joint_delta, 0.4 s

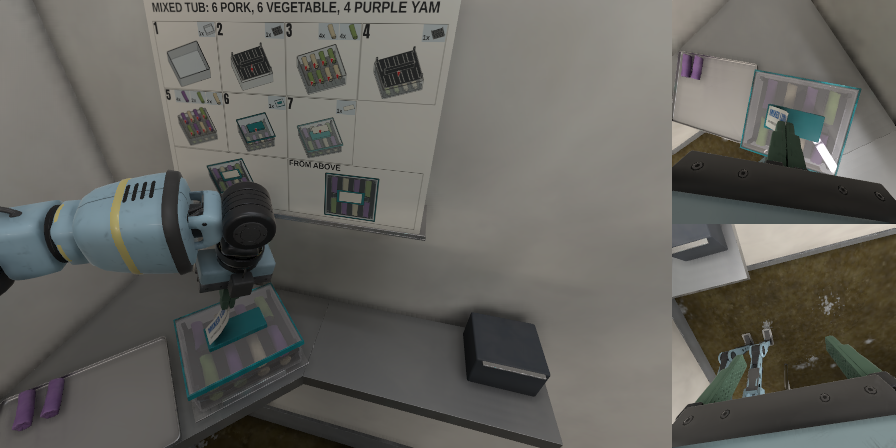R joints 10 113 9 134 105 -72 46, 328 -362 1023, 0 0 -100, 0 -100 0, 110. L joints 108 46 -93 105 76 -104 100, 486 297 959, 0 36 -93, 67 -69 -27, 0. Torso joints 453. Base. Head 14 35. Camera 172 21 1385, 80 20 -57, 24 -97 0

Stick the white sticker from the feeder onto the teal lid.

L484476496475486513501500 B500500500
